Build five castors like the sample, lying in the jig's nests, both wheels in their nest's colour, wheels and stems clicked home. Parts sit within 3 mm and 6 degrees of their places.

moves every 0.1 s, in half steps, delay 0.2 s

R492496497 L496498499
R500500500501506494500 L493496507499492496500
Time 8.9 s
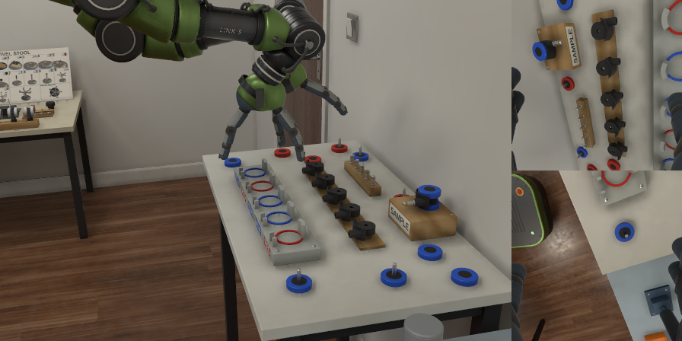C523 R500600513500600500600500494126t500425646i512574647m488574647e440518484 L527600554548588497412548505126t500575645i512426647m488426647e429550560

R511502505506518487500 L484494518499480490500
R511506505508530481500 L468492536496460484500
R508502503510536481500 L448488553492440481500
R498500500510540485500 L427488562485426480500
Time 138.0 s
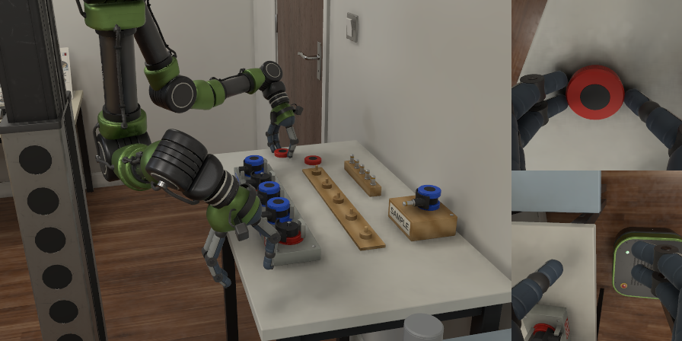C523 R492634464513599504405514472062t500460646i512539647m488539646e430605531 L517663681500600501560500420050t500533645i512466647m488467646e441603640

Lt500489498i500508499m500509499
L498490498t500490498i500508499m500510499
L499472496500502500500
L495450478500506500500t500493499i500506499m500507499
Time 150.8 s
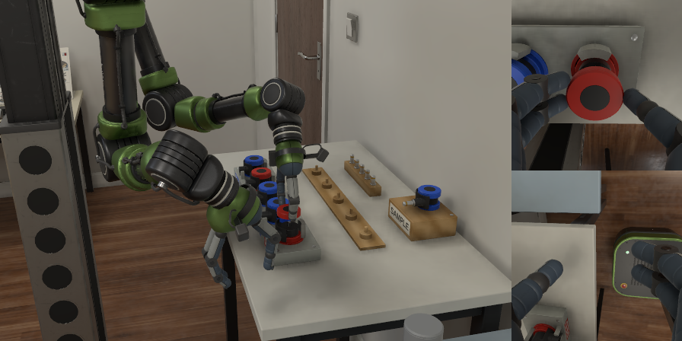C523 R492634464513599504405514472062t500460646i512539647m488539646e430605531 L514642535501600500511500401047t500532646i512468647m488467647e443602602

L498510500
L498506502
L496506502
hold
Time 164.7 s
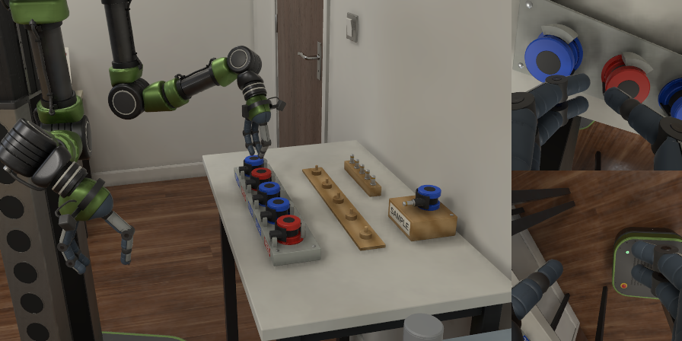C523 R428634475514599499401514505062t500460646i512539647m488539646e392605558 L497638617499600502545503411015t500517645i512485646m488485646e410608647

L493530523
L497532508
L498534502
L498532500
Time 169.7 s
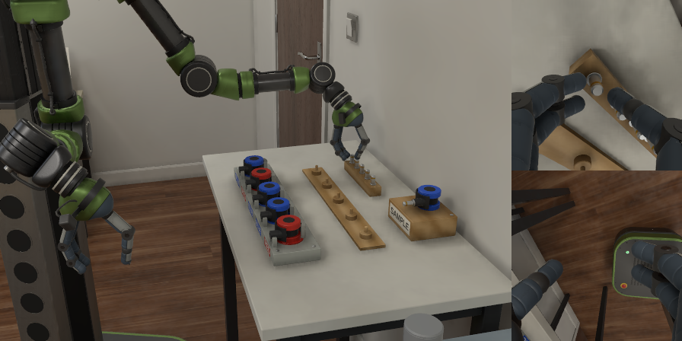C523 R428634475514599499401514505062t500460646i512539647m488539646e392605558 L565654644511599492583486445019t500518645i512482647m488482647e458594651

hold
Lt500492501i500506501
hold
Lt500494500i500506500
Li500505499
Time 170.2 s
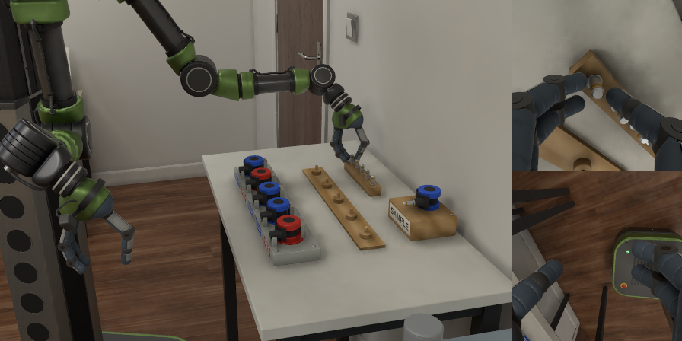C523 R428634475514599499401514505062t500460646i512539647m488539646e392605558 L565655644512599492583486445015t500515646i512484647m488482647e458594651

Lt500499499i500504499
Lt500498499i500506498
Lt500497499i500508497
Lt500496499i500509497
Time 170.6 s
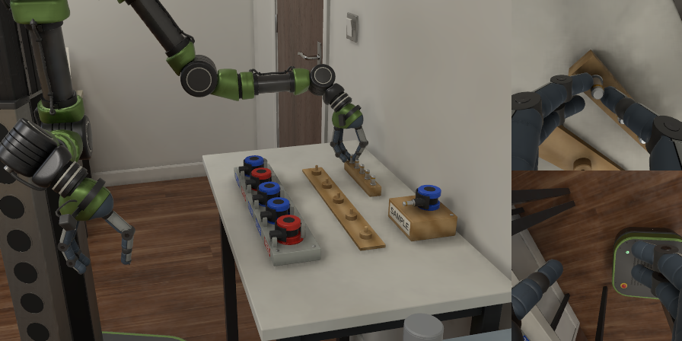C523 R428634475514599499401514505062t500460646i512539647m488539646e392605558 L565655644512599492583486445010t500512646i512488647m488482647e458594651

Li500509496
Lt500495499i500509496
Lt500494498i500509496
hold
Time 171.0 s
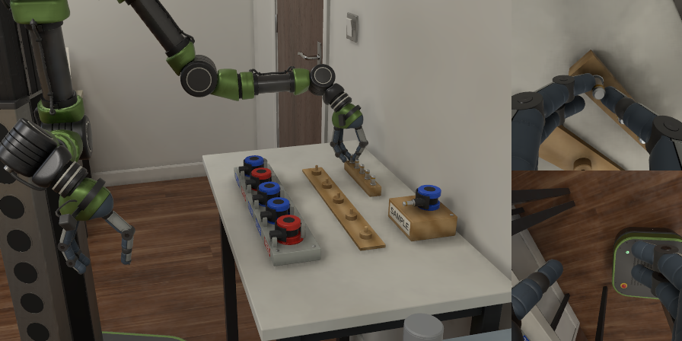C523 R428634475514599499401514505062t500460646i512539647m488539646e392605558 L565655644512599492583486445008t500512646i512490647m488482647e458594651

hold
hold
L498486500
L498472500
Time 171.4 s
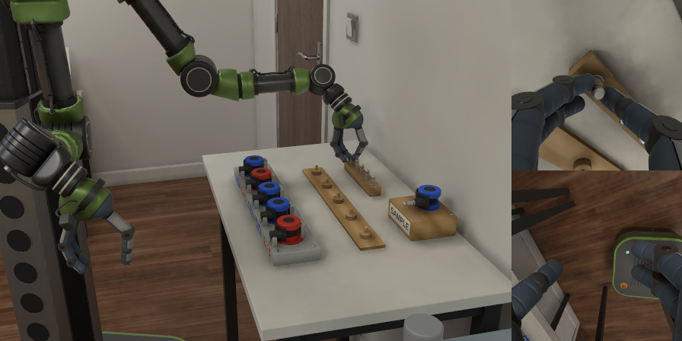C523 R428634475514599499401514505062t500460646i512539647m488539646e392605558 L565655644512599492583486445008t500511646i512490647m488482647e458594651

L498458500502502498500
L492450499504504498500
L469442492511510493500
L439438482521516487500
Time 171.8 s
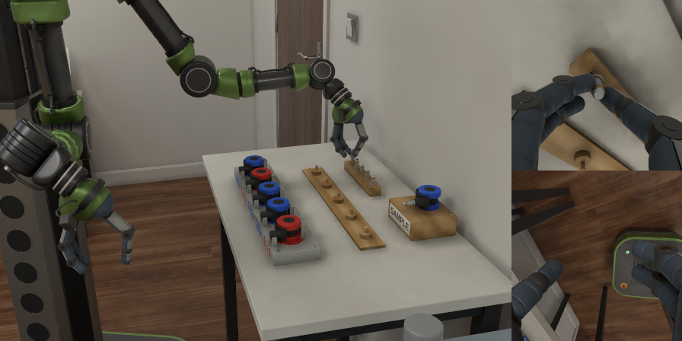C523 R428634475514599499401514505062t500460646i512539647m488539646e392605558 L565650644512599493582486445008t500511646i512490647m488482647e457594651

L402450472532524480500
L375464466541530475500
L358482464549538470500
L356492462554542465500
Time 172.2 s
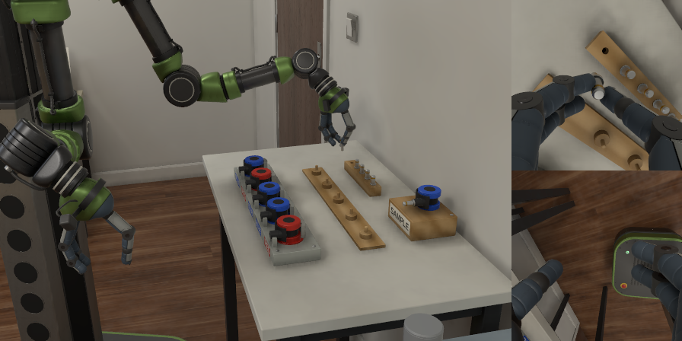C523 R429634475514599499401514505062t500460646i512539647m488539646e392605558 L553640641521598505574487434008t500511646i512490647m488482647e446600648

L360500463560546462500
L366504465562548462500
L371504468562548462500
L375506470562548462500
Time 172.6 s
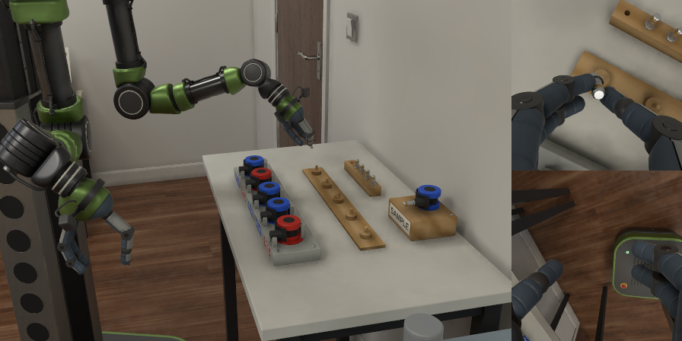C523 R428634475514599499401514505062t500460646i512539647m488539646e392605558 L529638635546584528552499415008t500511646i512490647m488482647e414608646

L375506472563548460500
L378506473561548460500
L380506475558544462500
L386508474552542467500
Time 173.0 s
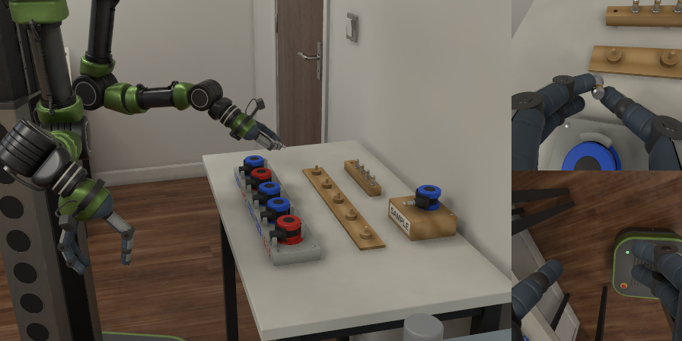C523 R428634475514599499401514505062t500460646i512539647m488539646e392605558 L507639630574556537528525407008t500511646i512490647m488482647e384603656

L394514475547538472500
L404520478539532475500
L413522479533526478500
L419526480530524480500
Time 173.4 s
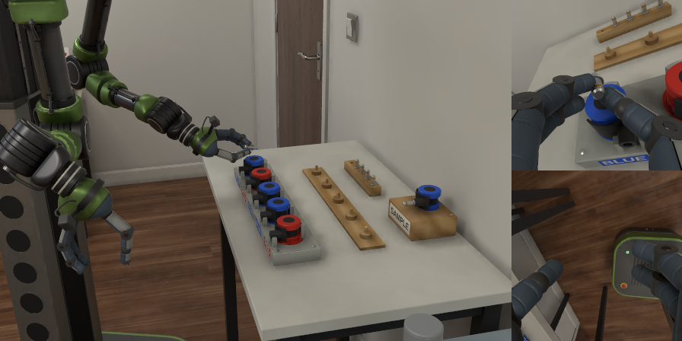C523 R428634475514599499401514505062t500460646i512539647m488539646e392605558 L487640625591528529512550414008t500511646i512490647m488482647e373594679

L425540483528522480500
L433554484526520481500
L450558488520516483500
L471554492517512488500
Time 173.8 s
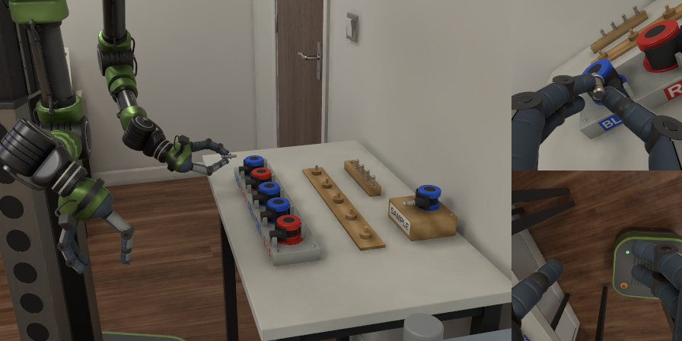C523 R428634475514599499401514505062t500460646i512539647m488539646e392605558 L472646622598511519507564423008t500511646i512490647m488482647e390590698

L485538496511508493500
hold
hold
hold
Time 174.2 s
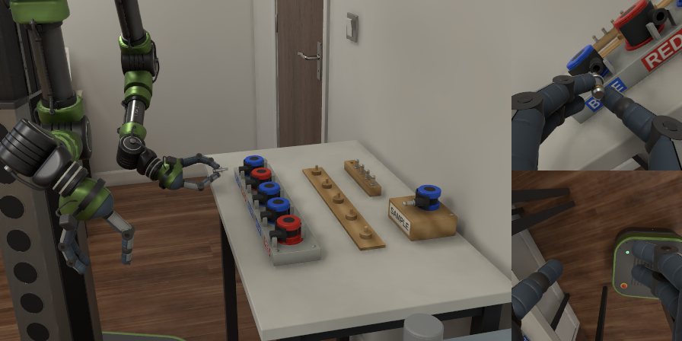C523 R428634475514599499401514505062t500460646i512539647m488539646e392605558 L467655621599502512507571429008t500511646i512490647m488482647e408593698

hold
L514502502
L527504503500500502500
L531504504
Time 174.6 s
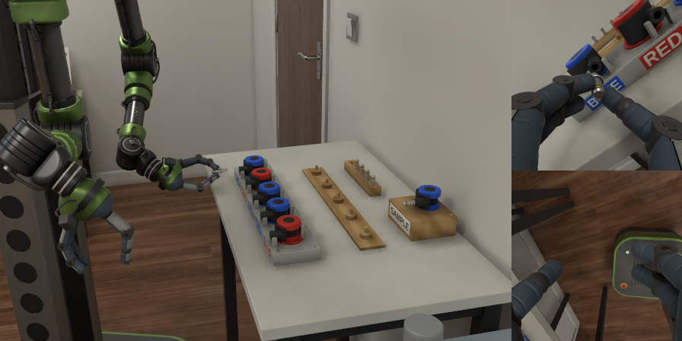C523 R428634475514599499401514505062t500460646i512539647m488539646e392605558 L467655621599502512507571430008t500511646i512490647m488482647e409593698

L527502503
L523502503498500500500
L521500503
L521498505
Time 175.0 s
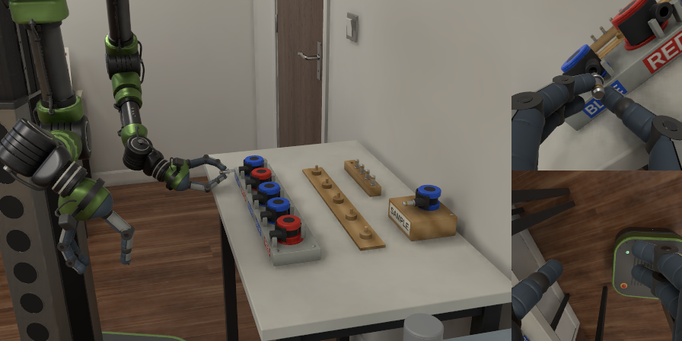C523 R428634475514599499401514505062t500460646i512539647m488539646e392605558 L472656621599503512506571430008t500511646i512490647m488482647e397593695

L521498505
L521498505
L521498505
hold
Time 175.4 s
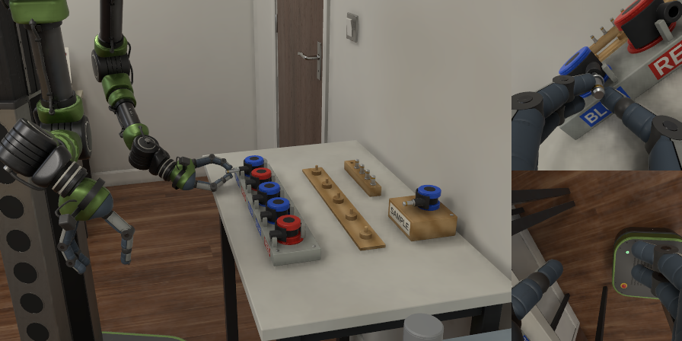C523 R428634475514599499401514505062t500460646i512539647m488539646e392605558 L476656622599503512507570429008t500511646i512490647m488482647e388593692

hold
hold
hold
Lt500500499i500501500
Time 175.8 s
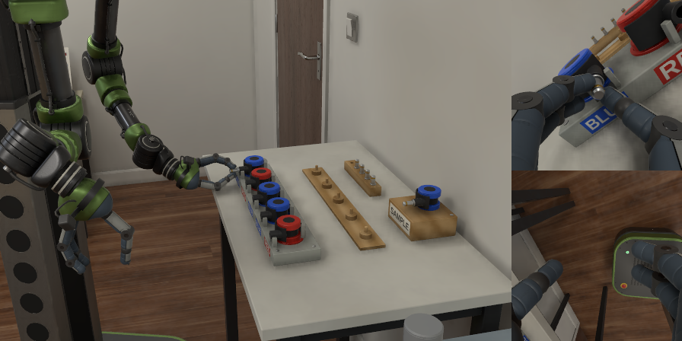C523 R428634475514599499401514505062t500460646i512539647m488539646e392605558 L478655622599503512506570429008t500511646i512490647m488482647e382594688

L500500500t500500499i500501500
Lt500501500i500499500m500499500
Lt500502500i500499499m500497500
Lt500503500i500497499m500496500
Lt500503500m500498500
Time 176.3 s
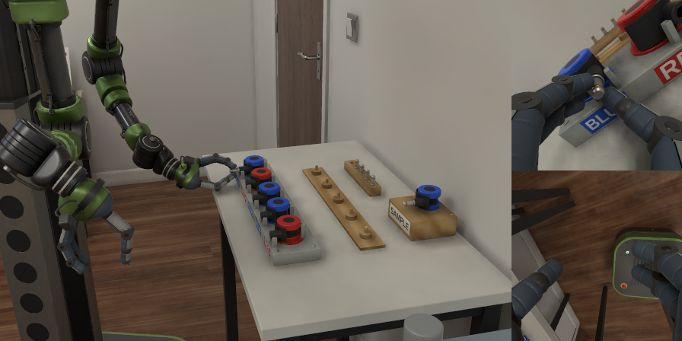C523 R428634475514599499401514505062t500460646i512539647m488539646e392605558 L478655623599503512506570429009t500512645i512489647m488482647e382594688

Lm500501500
Lt500503500i500497500m500504500
Lm500504500
Lm500503500
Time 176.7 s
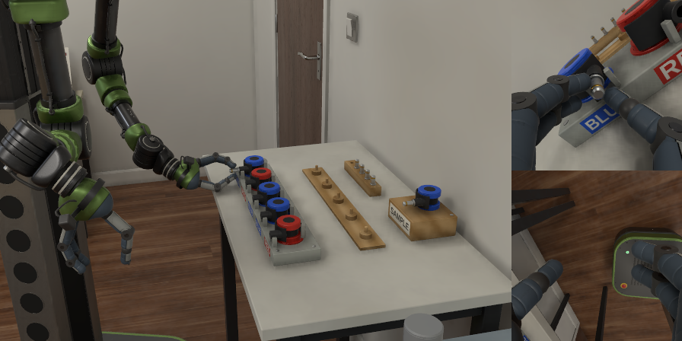C523 R428634475514599499401514505062t500460646i512539647m488539646e392605558 L479655623599503512506570429015t500515645i512486646m488480647e382594688

L498500500
L486500498
L471498496502498500500
L467490496
L472482502500498500500
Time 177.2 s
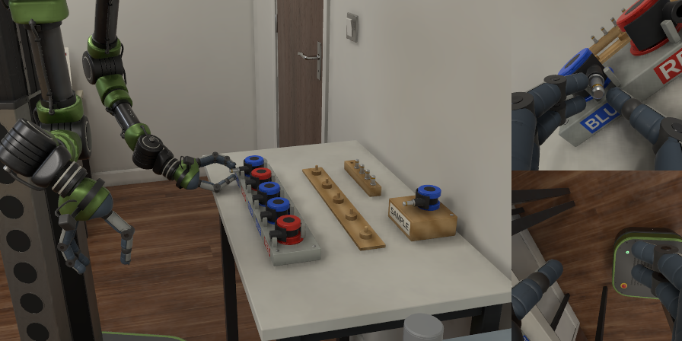C523 R428634475514599499401514505062t500460646i512539647m488539646e392605558 L478655623599503512506570429017t500517645i512484646m488483647e383593689

L485478508
L497478508500498500500
L509486509500498500500
L519494508
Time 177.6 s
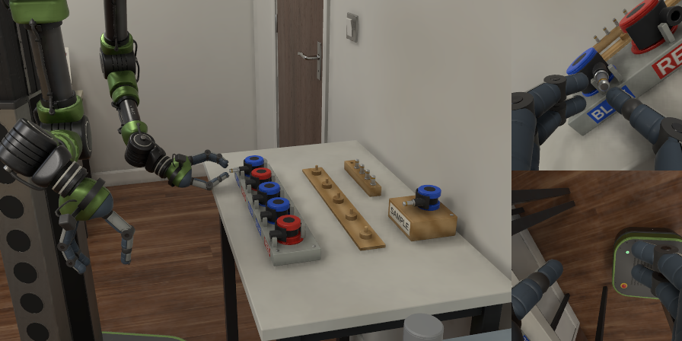C523 R428634475514599499401514505062t500460646i512539647m488539646e392605558 L473653623599503513507570429017t500517645i512484646m488483647e393592696

L523500509
L528502513
L528504513
Lt500500502
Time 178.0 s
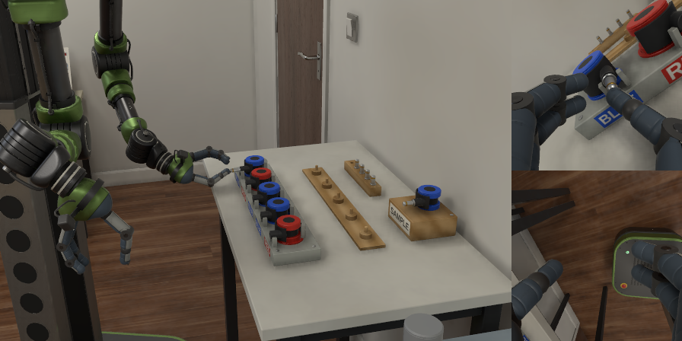C523 R428634475514599499401514505062t500460646i512539647m488539646e392605558 L474651624599504514507570429017t500517645i512484646m488483647e387591695

hold
hold
Lt500501503
L522502511t500502504
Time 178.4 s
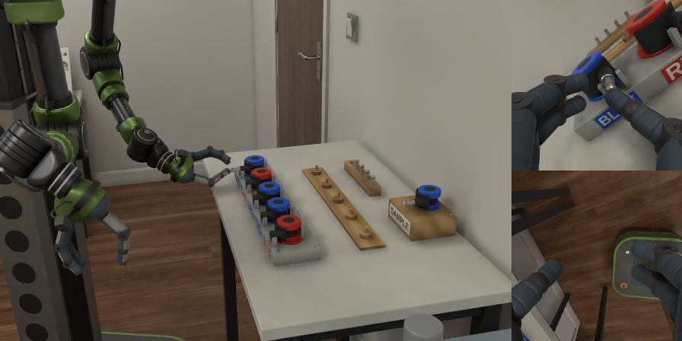C523 R427634474514599499401514505062t500460646i512539647m488539646e392605558 L475651624599504511505570429015t500516644i512484646m488483647e382591692

L505500509
L487496506
L468488502496492501500
L457472497492490503500
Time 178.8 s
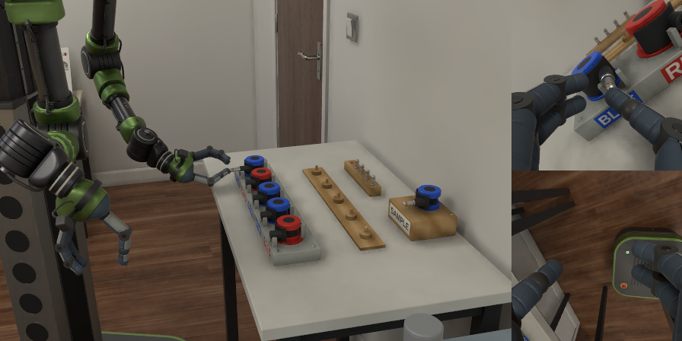C523 R427634474514599499401514505062t500460646i512539647m488539646e392605558 L474651624599504512505570429016t500517645i512484646m488483647e383591694

L479456497485486508500t500499499
L514448498481482512500t500499498
L546456500478478515500
L561468504476480515500
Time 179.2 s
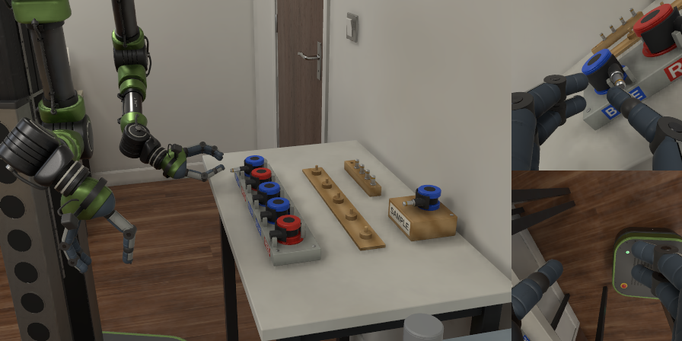C523 R429634475514599499401514505062t500460646i512539647m488539646e392605558 L470648625598508516507567426017t500518647i512484646m488484647e401589702

L573478507474480515500
L580482508472480516500
L594488510464472521500
L608490512455466526500
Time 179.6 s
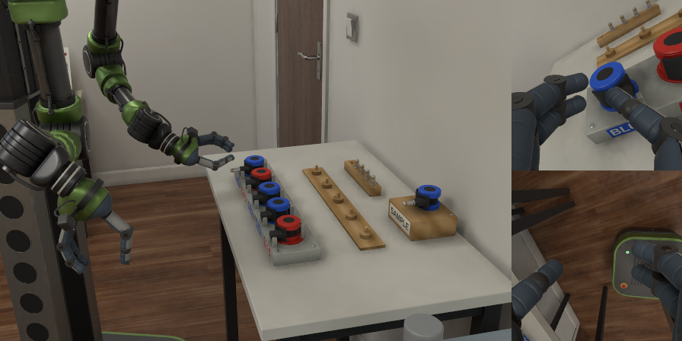C523 R428634475514599499401514505062t500460646i512539647m488539646e392605558 L479642625594521527511557418016t500517646i512484646m488484647e380591691

L621490513446460533500
L625490512438456536500
L627492512433452541500
L627496516431450543500
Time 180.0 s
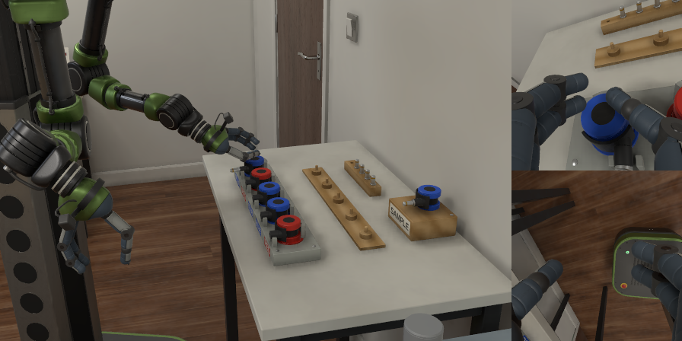C523 R428634475514599499401514505062t500460646i512539647m488539646e392605558 L497640628582543537522537410016t500517646i512484646m488484647e376599668

L631496518431448543500
L634496519431448543500
L640494520433448541500
L648494521437452540500
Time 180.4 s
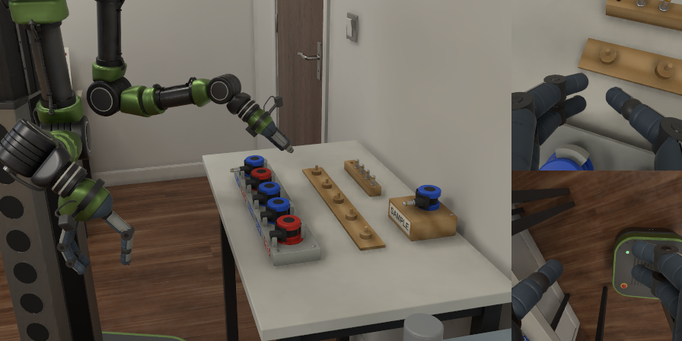C523 R428634475514599499401514505062t500460646i512539647m488539646e392605558 L520640630555576534544507411016t500517646i512484646m488484647e399607650

L652496523442456536500
L650500525447460531500
L628508522459468525500
L593518516472478518500
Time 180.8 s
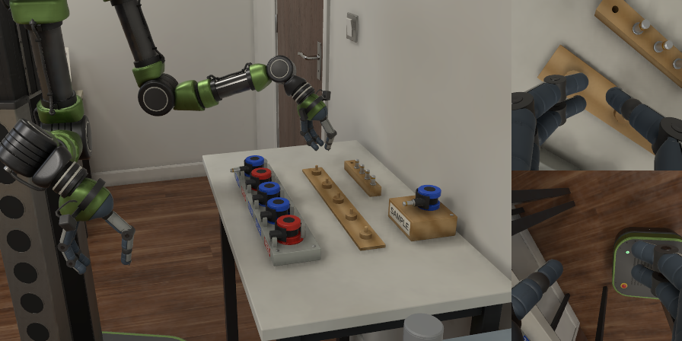C523 R429634475514599499401514505062t500460646i512539647m488539646e392605558 L546641633525596511570490430016t500517646i512484646m488484647e435604645

L554520509483488508500
L523512503492494503500
hold
hold
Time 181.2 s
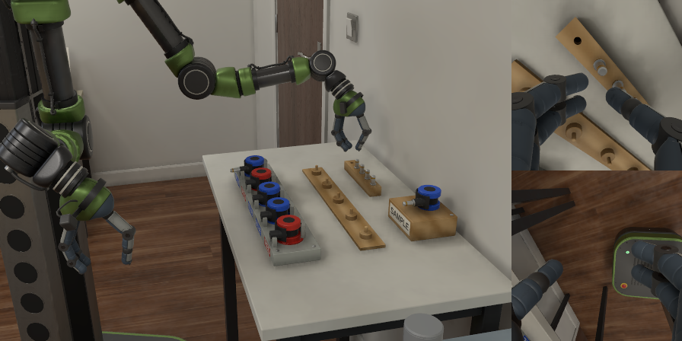C523 R429634475514599499401514505062t500460646i512539647m488539646e392605558 L564643635511599494582487444016t500517646i512484646m488484647e458594648

hold
hold
hold
L500514498500500498500t500502500i500498500m500499500
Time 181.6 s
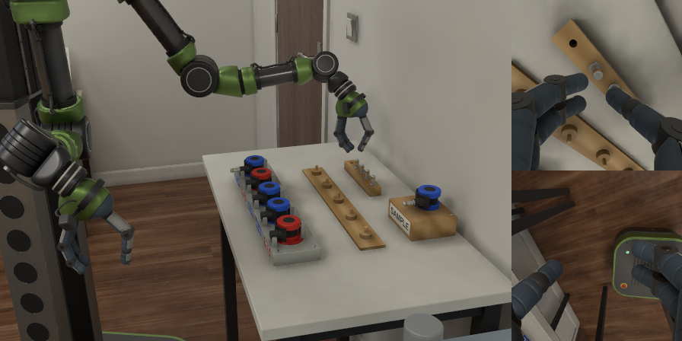C523 R428634475514599499401514505062t500460646i512539647m488539646e392605558 L566644635510599492583487445016t500517646i512484646m488484647e459594648

L499528494501500496500
L501542494
L501544496m500499500
L504538498
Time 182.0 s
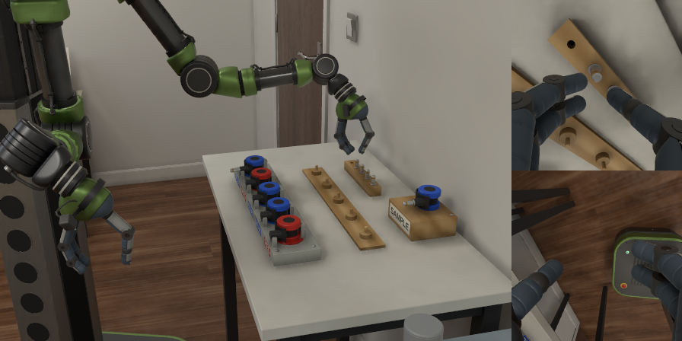C523 R428634475514599499401514505062t500460646i512539647m488539646e392605558 L566646635512599492583486445018t500518646i512483646m488483647e459594648

L502530498
L500518498
hold
hold
